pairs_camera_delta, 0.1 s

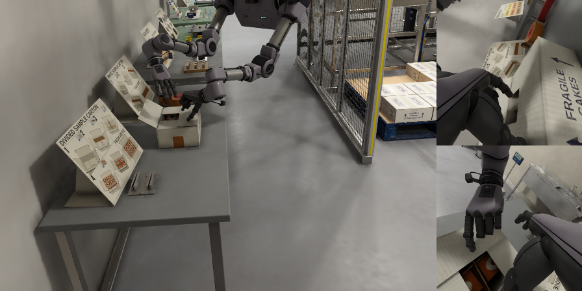R -234 -236 1801, 7 88 47, 40 41 -82, 96, tips 15 -38 107, 29 132 104, 5 133 105, -19 133 102, -45 123 84. L -152 -149 1805, -56 75 35, 44 63 -64, 47, tips 13 -4 123, 24 -88 125, 5 -44 74, -11 -40 66, -27 -37 59. Base. Camera 814, -7 -89 -46

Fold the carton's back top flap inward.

R: position x=+0 y=+0 z=+1 thumb thumb_x=+0 thumb_y=+0 thumb_z=+0 index index_x=+0 index_y=-1 index_z=+0 middle middle_x=+0 middle_y=+0 middle_z=+0 ring ring_x=+0 ring_y=-1 ring_z=-1 little little_x=+0 little_y=+2 little_z=-3 | L: position x=+1 y=+3 z=+3 rotation rx=+0.6 ry=+0.0 rz=+0.1 grip=-1 thumb thumb_x=+4 thumb_y=+0 thumb_z=+1 index index_x=+0 index_y=+0 index_z=+0 middle middle_x=+0 middle_y=+1 middle_z=+0 ring ring_x=+0 ring_y=+0 ring_z=-1 little little_x=+0 little_y=+0 little_z=+0 | base forward=+0 left=+0 turn_left=+0.0
